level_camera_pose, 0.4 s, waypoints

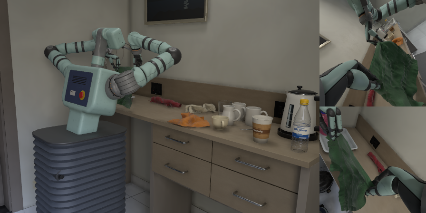R -147 157 1861, -23 97 -11, 51 21 83, 0, tips 12 34 106, 17 41 105, 5 40 107. L -280 157 1998, 24 97 1, -95 23 20, 0, tips 13 -33 106, 17 -43 106, 5 -39 106. Base. Camera 1259, 0 20 98, 100 -2 0
R463539715477597489551521583000t500500500i500500500m500500500 L430539749524597501405523520000t500500500i500500500m500500500 B500500500

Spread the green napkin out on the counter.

R464550716475596487552525582000t502522492i499487494m498492495 L431550751520598501405519525000t502477491i499514494m499507496
